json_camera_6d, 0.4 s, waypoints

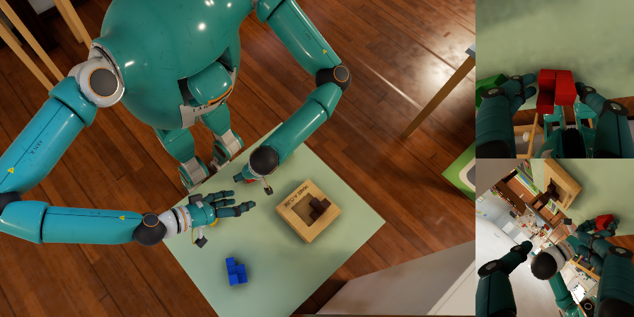R 3 108 870, 83 -19 53, -55 -9 83, 70, tips 0 -44 146, 12 43 146, -12 43 146. L 47 47 1089, -8 18 98, -92 37 -14, 59, tips 0 39 146, 12 -37 147, -12 -37 147. Base. Camera 1798, -2 -41 -91
{"right": {"position": [0.003, 0.108, 0.870], "rotation": [0.106, 0.978, 0.182, -0.555, -0.094, 0.827], "gripper": 0.070, "thumb": [0.000, -0.044, 0.146], "index": [0.012, 0.043, 0.146], "middle": [-0.012, 0.043, 0.146]}, "left": {"position": [0.047, 0.047, 1.089], "rotation": [0.385, 0.913, -0.134, -0.920, 0.367, -0.139], "gripper": 0.059, "thumb": [0.000, 0.039, 0.146], "index": [0.012, -0.037, 0.147], "middle": [-0.012, -0.037, 0.147]}, "base": [0.000, 0.000, 0.000]}

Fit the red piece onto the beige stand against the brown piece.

{"right": {"position": [0.003, 0.108, 0.870], "rotation": [0.106, 0.978, 0.182, -0.554, -0.094, 0.827], "gripper": 0.070, "thumb": [0.000, -0.045, 0.146], "index": [0.012, 0.043, 0.147], "middle": [-0.012, 0.043, 0.147]}, "left": {"position": [0.046, 0.048, 1.090], "rotation": [0.385, 0.913, -0.137, -0.920, 0.367, -0.140], "gripper": 0.043, "thumb": [0.000, 0.030, 0.146], "index": [0.012, -0.028, 0.147], "middle": [-0.012, -0.028, 0.147]}, "base": [0.000, 0.000, 0.000]}
